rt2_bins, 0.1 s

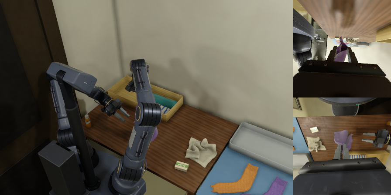R 359 -60 360, 0 0 -100, -5 100 0, 4. L 395 101 141, 0 -88 -47, 100 0 0, 34. Base. Camera -607 -828 1376, 62 47 -63, 57 -82 -5

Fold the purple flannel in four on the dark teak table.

0 128 128 128 128 128 128 249 128 128 128 128 128 128 176 128 128 128
